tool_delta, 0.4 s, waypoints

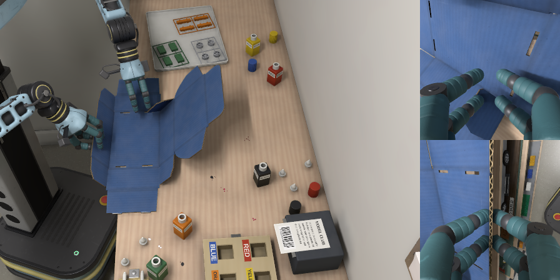R -308 1038 869, 55 84 4, -83 55 -6, 0, tips 19 -6 130, 19 7 130, -19 6 131, -19 -6 131. L -200 1032 1002, 21 83 -52, -21 56 80, 13, tips 19 15 131, 19 -15 131, -19 -15 131, -19 14 131. Base. Camera 1903, 0 77 64, 100 0 0

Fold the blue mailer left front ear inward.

R500500500500500500501t500520489i500468476m500465474r500533475 L513506487500500500501t500500500i500500500m500501500r500500500 B500500500
